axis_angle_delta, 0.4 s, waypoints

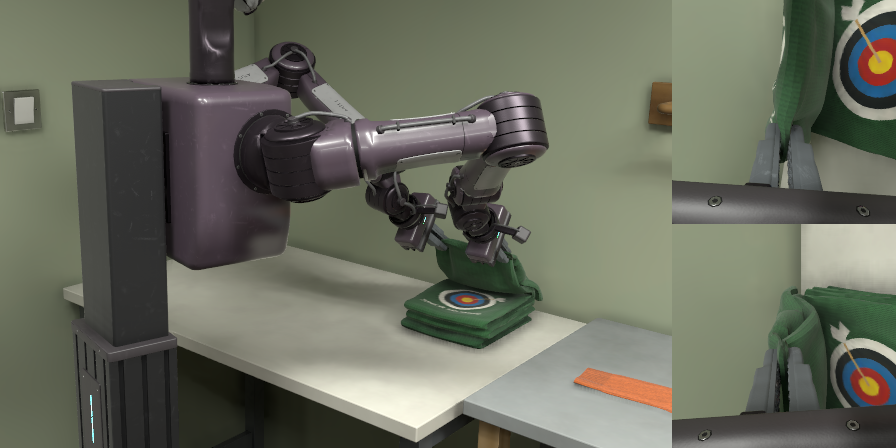R 654 -91 944, 76 26 -60, -57 -19 -80, 6. L 609 41 944, 80 9 -59, -57 -19 -80, 6. Base. Camera -585 -1222 1422, 57 78 -25, 81 -58 2

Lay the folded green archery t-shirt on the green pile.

right position: -5.8 -2.0 -5.7; rotation: 0.41 -0.91 -0.03 1.2; gripper: 0.4
left position: -5.8 -2.0 -5.8; rotation: 0.29 -0.96 -0.03 1.4; gripper: 0.4
base: 0.0 0.0 0.0
